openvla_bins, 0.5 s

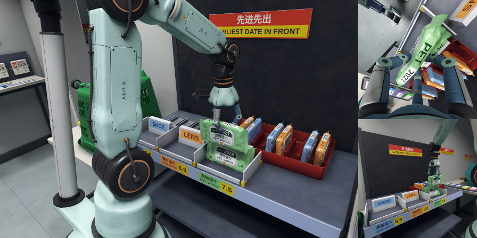R 153 27 800, 9 90 43, 60 -39 69, 26, tips 0 -22 147, 17 11 146, -17 11 147. Base. Camera 556, -8 -90 -43

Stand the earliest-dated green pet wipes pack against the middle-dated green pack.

129 165 144 128 134 131 44 128 128 128 128 128 128 128 128 128 128 128 128
